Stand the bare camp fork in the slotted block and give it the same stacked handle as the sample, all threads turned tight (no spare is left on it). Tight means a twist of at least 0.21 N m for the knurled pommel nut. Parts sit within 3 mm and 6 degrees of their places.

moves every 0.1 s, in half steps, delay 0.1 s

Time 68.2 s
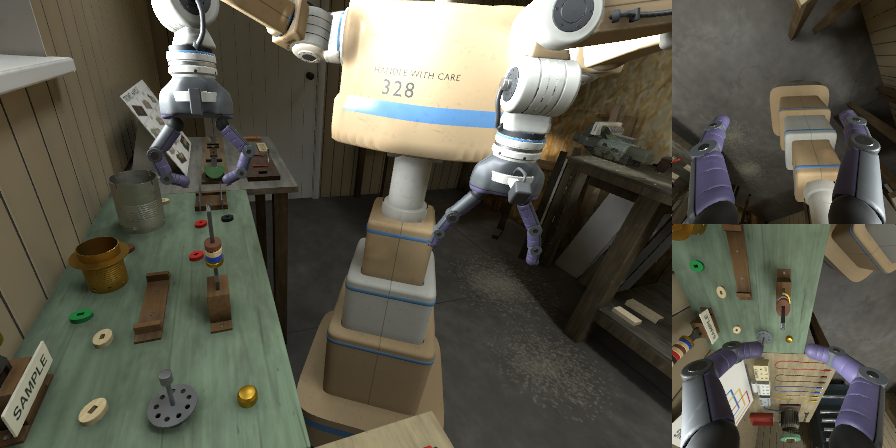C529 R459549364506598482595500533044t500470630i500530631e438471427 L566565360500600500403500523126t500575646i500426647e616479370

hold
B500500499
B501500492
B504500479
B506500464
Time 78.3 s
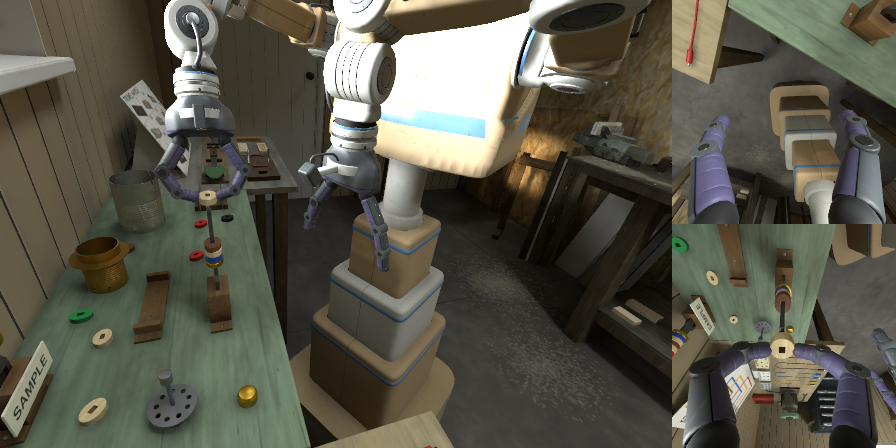C529 R460555363511594468594500533022t500479630i500517631e451479440 L511565358500600500425500567126t500575646i500426647e560479343

hold
hold
R501504505
R500510507
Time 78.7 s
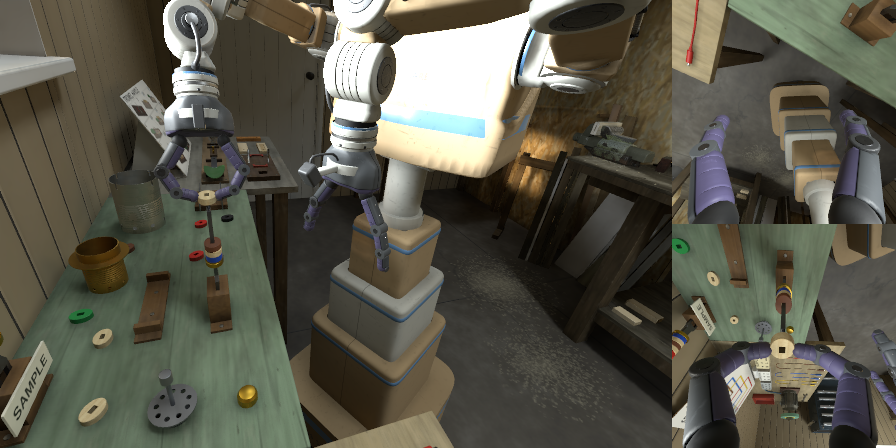C529 R460555363511594468594500533022t500479630i500517631e451479441 L511565358500600500425500567126t500575646i500426647e560479343

R499514506
R500512504
R501506503
hold
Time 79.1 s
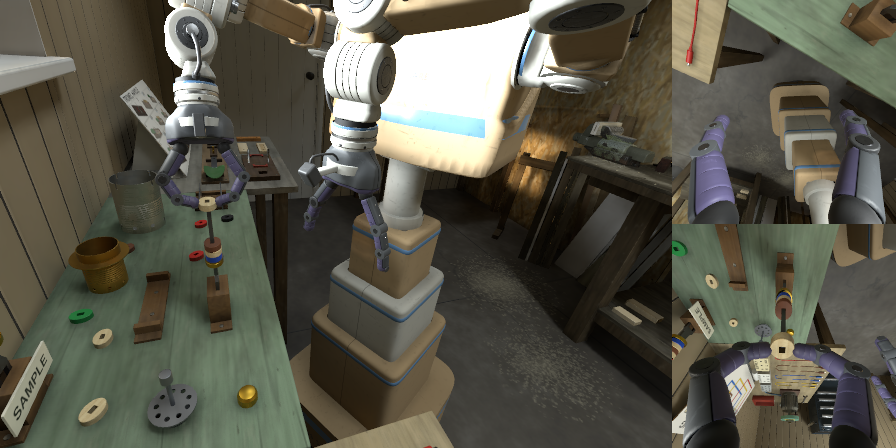C529 R459558364511594468594500533022t500479630i500517631e450481441 L511565358500600500425500567126t500575646i500426647e560479343

R502498504
hold
R502500504
R502506501
R502516501
R503530502
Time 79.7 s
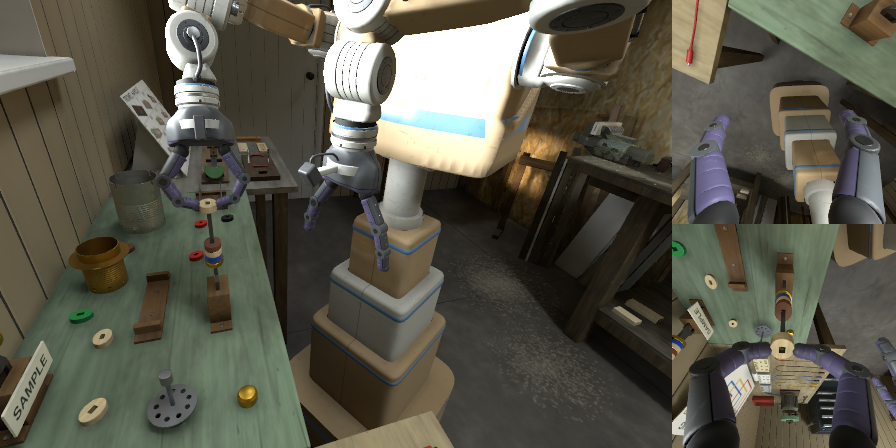C529 R459559364511594468594500533022t500479630i500517631e450481441 L511565358500600500425500567126t500575646i500426647e560479343

R502540504
R501548503
R501550503
R502540504
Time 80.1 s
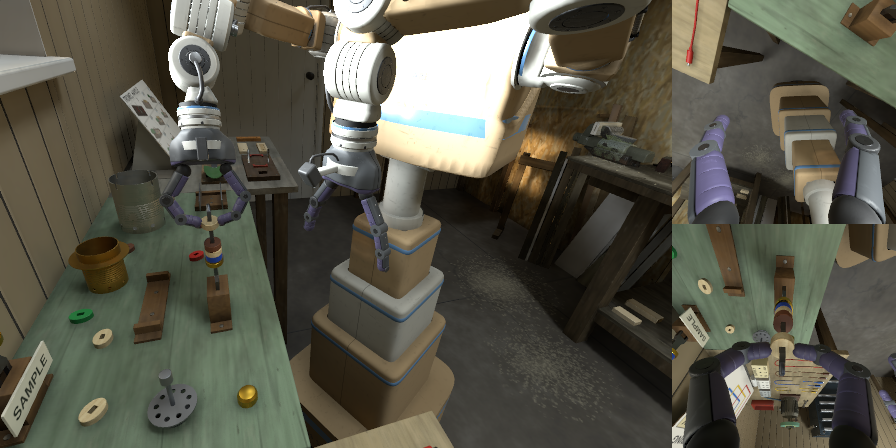C529 R459567364511594468594500533022t500479630i500517631e450487440 L511565358500600500425500567126t500575646i500426647e560479343

R502524504
hold
hold
Ri500494497
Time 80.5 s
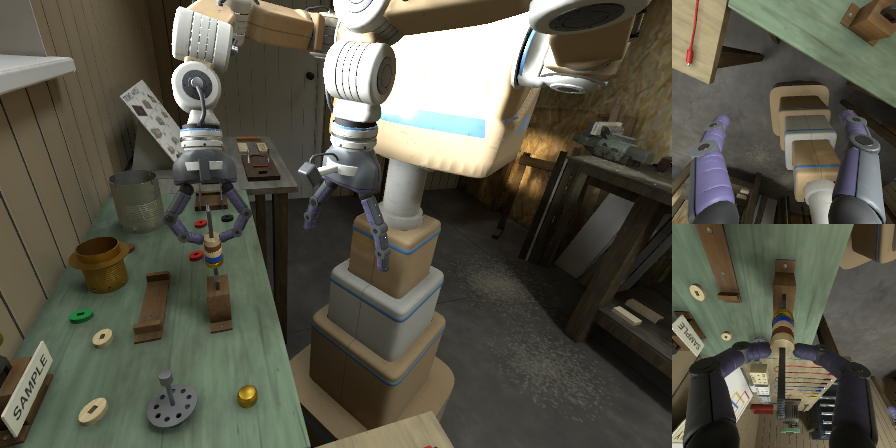C529 R459574364511594468594500533021t500479630i500517631e449491439 L511565358500600500425500567126t500575646i500426647e560479343

R502500501
hold
Ri500495498
R502498504t500503499i500496498
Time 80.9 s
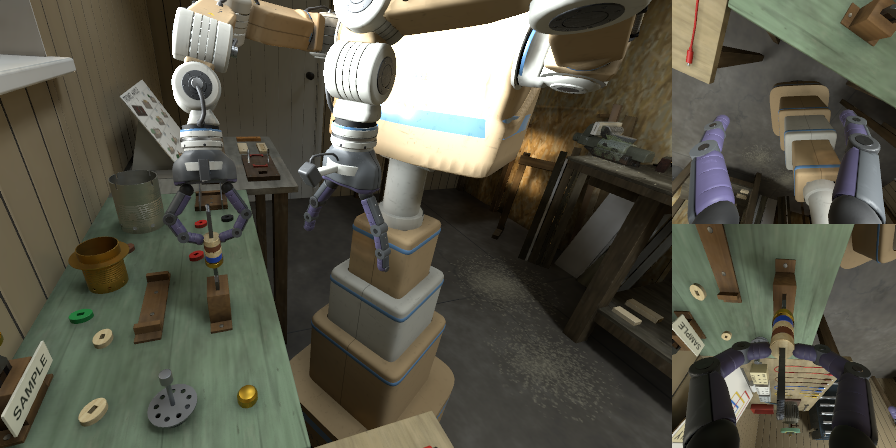C529 R459574364511594468594500533021t500479630i500516630e450491439 L511565358500600500425500567126t500575646i500426647e560479343

R502498504498500499500t500501500i500498500
Rt500499500i500501500
R501498503498500499500t500497500i500503500
R501494503t500494501i500505500
